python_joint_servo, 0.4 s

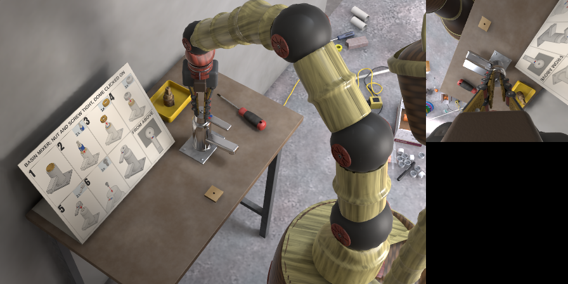R joints 37 15 31 89 0 45 -141, 488 -349 180, 0 0 -100, 97 23 0, 14. Torso joints 267. Base. Camera 171 661 1493, 16 -56 -81, -96 -27 0
arm.servo_j([0.653, 0.260, 0.536, 1.552, 0.003, 0.788, -2.460])
arm.gripper.move(0.014)
torso.move(0.267)
base.move(0.000, 0.000, 0.000)

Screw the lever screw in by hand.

arm.servo_j([0.654, 0.261, 0.537, 1.552, 0.003, 0.787, -2.601])
arm.gripper.move(0.007)
